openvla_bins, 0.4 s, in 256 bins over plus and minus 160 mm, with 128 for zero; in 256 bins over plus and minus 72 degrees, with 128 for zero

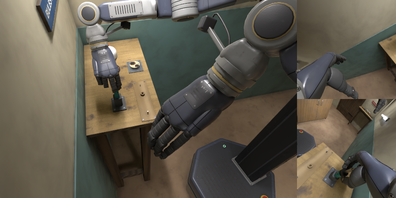R -123 -51 681, 0 62 78, 36 73 -58, 19, tips 15 29 124, 24 62 125, 7 62 126, -10 40 66, -21 39 60. L 61 63 391, 1 62 78, 91 -33 26, 96, tips 15 12 123, 21 -106 124, 4 -106 125, -13 -107 122, -28 -104 102. Base. Camera 619, 0 -62 -78

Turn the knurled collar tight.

128 128 128 129 178 191 7 129 135 126 127 127 127 128 124 126 128 128 126 128 128 126 128 128 128 128 128 128 255 128 128 128 128 128 128 128 128 128 128 128 128 128 128 128 128 128 128
